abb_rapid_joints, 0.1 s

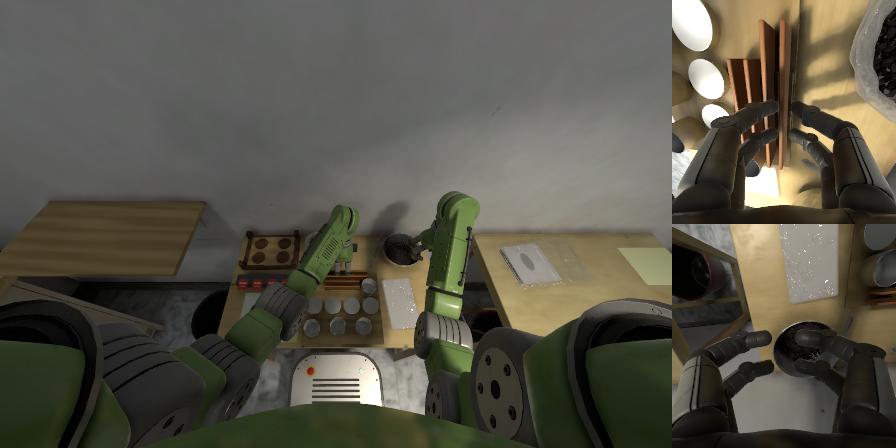R joints 16 -9 43 80 115 154 14, 457 -307 159, -1 0 -100, 8 100 0, 22, tips 18 -19 131, 18 19 131, -18 19 131, -18 -19 131. L joints -28 9 35 47 141 125 -16, 454 -25 61, -19 0 -98, 98 -1 -19, 13, tips 18 14 147, 18 -14 147, -18 -15 147, -18 14 147. Torso joints 765. Base. Head 0 55. Camera 106 -2 851, 57 0 -82, 0 -100 0
T_ROB_R: MoveAbsJ [16.2,-8.6,42.8,80.5,115.2,153.6,13.7], vmax, fine, tool0;
T_ROB_R: g_MoveTo 22.4;
T_ROB_R: Set_thumb [18.4,-19.2,130.8];
T_ROB_R: Set_index [18.4,19.2,130.6];
T_ROB_R: Set_middle [-18.4,19.2,130.6];
T_ROB_R: Set_ring [-18.4,-19.2,130.6];
T_ROB_L: MoveAbsJ [-28.0,8.9,35.4,46.5,141.1,125.1,-15.8], vmax, fine, tool0;
T_ROB_L: g_MoveTo 12.8;
T_ROB_L: Set_thumb [18.4,14.5,146.8];
T_ROB_L: Set_index [18.4,-14.3,147.2];
T_ROB_L: Set_middle [-18.4,-14.6,146.7];
T_ROB_L: Set_ring [-18.4,14.2,146.6];
Set_torso [765.4];
Set_base [0.0,0.0,0.0];
Set_head [-0.1,55.0];

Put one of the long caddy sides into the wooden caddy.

T_ROB_R: MoveAbsJ [16.2,-8.5,42.7,80.4,115.3,153.5,13.8], vmax, fine, tool0;
T_ROB_R: g_MoveTo 22.6;
T_ROB_R: Set_index [18.4,19.6,130.6];
T_ROB_R: Set_middle [-18.4,19.6,130.6];
T_ROB_R: Set_ring [-18.4,-19.6,130.6];
T_ROB_L: MoveAbsJ [-28.0,9.6,33.9,46.1,142.2,123.4,-14.9], vmax, fine, tool0;
T_ROB_L: g_MoveTo 13.1;
T_ROB_L: Set_thumb [18.4,14.7,146.9];
T_ROB_L: Set_index [18.4,-14.5,146.4];
T_ROB_L: Set_middle [-18.4,-14.5,146.7];
T_ROB_L: Set_ring [-18.4,14.5,146.7];
Set_base [-0.2,0.2,0.0];
